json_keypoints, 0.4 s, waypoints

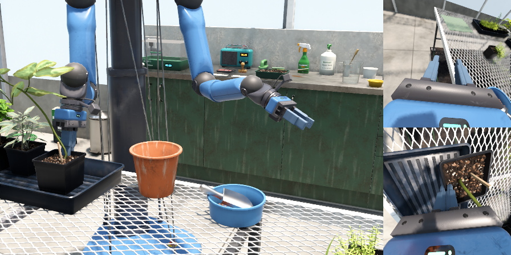R 544 -347 142, 20 -18 -96, 72 -64 27, 4. L 728 345 210, 83 39 -39, 47 -88 11, 40. Camera 1764 -465 553, -89 37 -27, 38 92 1
{"right": {"points": [519.2, -325.5, 257.4, 534.7, -339.2, 138.6, 552.4, -354.8, 145.2]}, "left": {"points": [627.9, 298.1, 257.6, 741.6, 319.0, 213.8, 713.8, 371.3, 207.1]}}

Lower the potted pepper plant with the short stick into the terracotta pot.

{"right": {"points": [517.6, -324.8, 312.3, 535.3, -340.7, 194.2, 549.7, -353.4, 199.8]}, "left": {"points": [626.2, 298.5, 311.3, 739.9, 319.5, 267.6, 712.1, 371.7, 260.8]}}
